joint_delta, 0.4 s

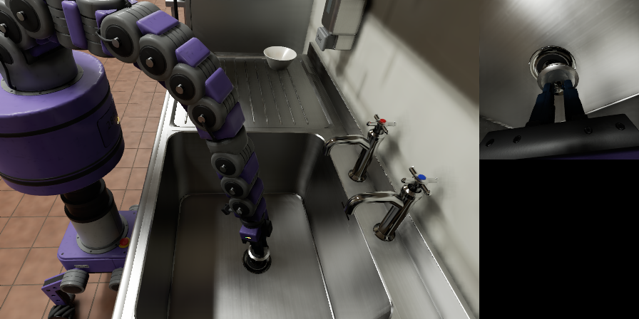R joints 22 31 1 16 2 2 -2, 592 -247 681, 25 -11 -96, 41 91 0, 19. Torso joints 190. Base. Camera 460 -707 1472, 8 73 -68, 100 -6 5

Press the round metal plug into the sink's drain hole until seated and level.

R522522490482506500494481 B500500500
